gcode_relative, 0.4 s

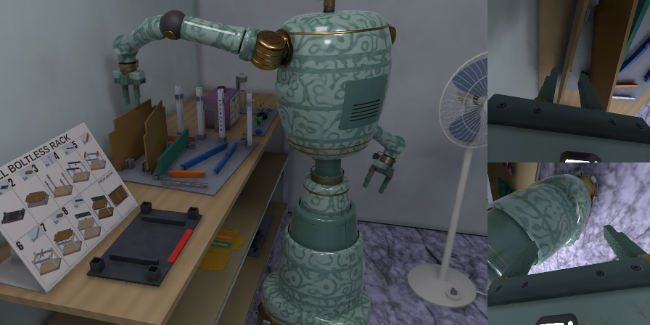R 77 -342 599, 0 49 -87, 1 -87 -49, 110. L 496 574 1046, 0 0 -100, -75 -66 0, 34. Base. Camera -1189 1039 1566, 79 -45 -42, -50 -87 -2

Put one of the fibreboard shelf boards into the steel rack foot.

T2 G91 G1 X-0.3 Y0.1 Z-28.4
